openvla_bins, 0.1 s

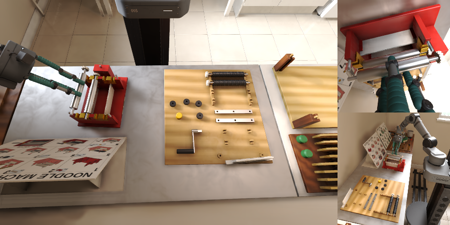R -324 -84 565, 60 32 73, -36 -70 61, 37. Base. Camera 632, 2 -38 -93

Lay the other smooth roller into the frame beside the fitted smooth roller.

128 129 129 127 126 127 59 128 128 128
